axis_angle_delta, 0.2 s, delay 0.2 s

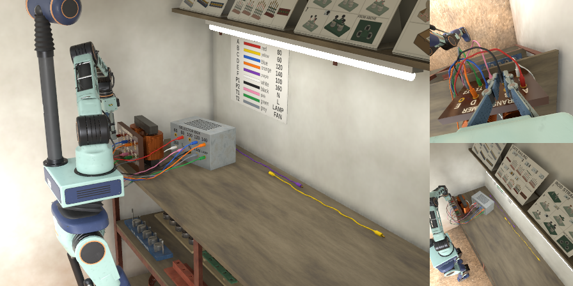R 273 561 141, 9 -2 -100, 2 100 -2, 12. Base. Camera -510 -1988 966, 43 84 -31, 89 -46 -1

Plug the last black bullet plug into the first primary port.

position: 0.8 0.2 -5.3; rotation: 0.95 0.28 0.12 1.1; gripper: 0.0
base: 0.0 0.0 0.0
